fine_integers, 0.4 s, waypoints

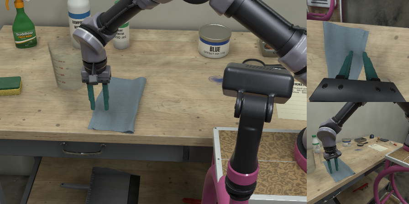R 485 523 935, 0 -2 -100, 2 100 -2, 30. Camera -622 314 1809, 79 3 -61, 5 -100 1
48480,52282,93541,238,31408,-361,3023

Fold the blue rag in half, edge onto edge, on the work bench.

48076,50270,100180,212,31387,-322,5123
